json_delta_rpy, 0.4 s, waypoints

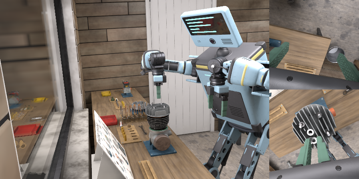R 476 -130 318, 0 -1 -100, -57 -82 1, 14. L 389 205 302, 0 -1 -100, 34 94 -1, 110. Base. Camera 1253 959 672, -49 -84 -23, -86 51 -6

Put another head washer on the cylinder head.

{"right": {"position": {"x": -7.3, "y": 31.2, "z": -33.6}, "rotation": {"roll": 0.4, "pitch": 0.0, "yaw": 0.0}, "grip": 0.00}, "left": {"position": {"x": 0.3, "y": -0.5, "z": -0.1}}, "base": {"forward": -0.3, "left": -0.1, "turn_left": 0.0}}
